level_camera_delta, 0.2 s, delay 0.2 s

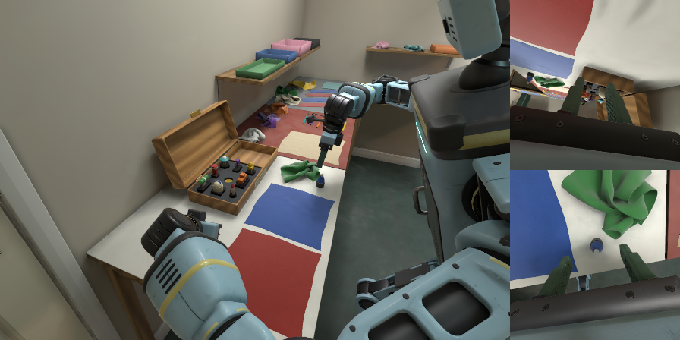R 263 472 808, -10 99 4, 39 0 92, 73. L -109 483 458, 17 68 71, -98 1 22, 33. Base. Camera 1374, 1 55 84, 100 -3 0

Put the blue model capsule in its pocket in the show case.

R517541495501500503480 L500500500500500500500
